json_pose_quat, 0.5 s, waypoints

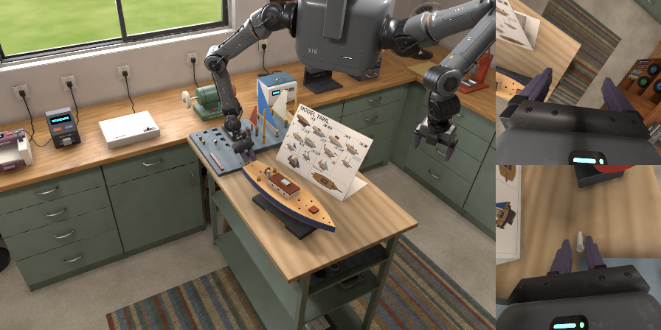R 107 -313 37, 34 69 -64, 90 -44 0, 29. L 266 427 459, -34 5 -94, 21 98 -3, 94. Base. Camera 1525 402 1237, -71 -37 -61, -46 89 0
{"right": {"position": [0.107, -0.313, 0.037], "rotation": [0.223, -0.771, -0.477, -0.358], "gripper": 0.029}, "left": {"position": [0.266, 0.427, 0.459], "rotation": [0.176, -0.107, -0.979, -0.004], "gripper": 0.094}, "base": [0.000, 0.000, 0.000]}

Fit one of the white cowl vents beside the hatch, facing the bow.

{"right": {"position": [0.112, -0.302, 0.020], "rotation": [0.222, -0.771, -0.477, -0.357]}, "left": {"position": [0.266, 0.428, 0.459], "rotation": [0.175, -0.107, -0.979, -0.004]}}
